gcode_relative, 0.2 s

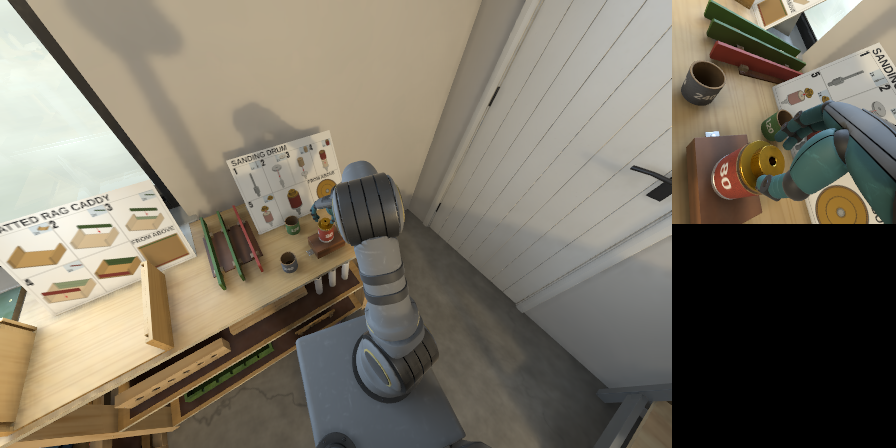R 502 12 148, 0 -1 -100, 60 80 -1, 40, tips 12 13 104, 20 66 106, 5 66 105. Base. Camera 12 134 727, 61 -20 -77, -32 -95 0

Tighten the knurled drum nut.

G91 G1 X0.0 Y-0.2 Z-0.6 A0.2 B-0.2 C20.6 S39.7
